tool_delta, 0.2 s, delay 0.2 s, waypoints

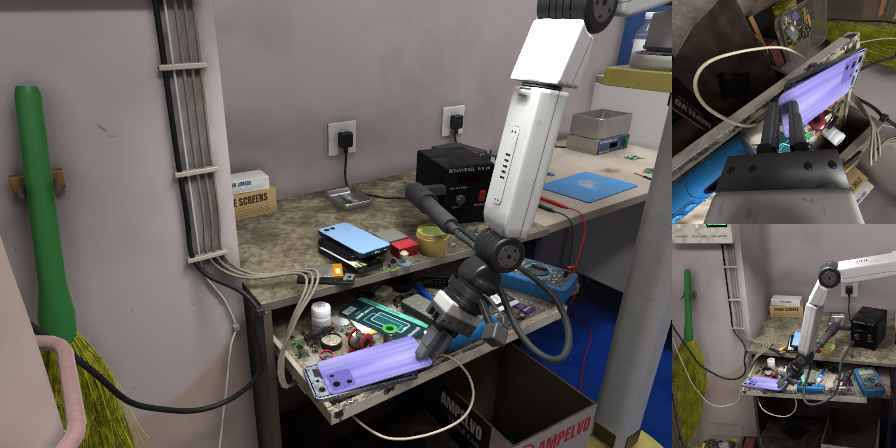R 133 482 625, -53 83 -17, -79 -56 -26, 10. Camera 1117, -1 39 92, 100 2 0

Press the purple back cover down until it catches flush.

R499495506501500500511
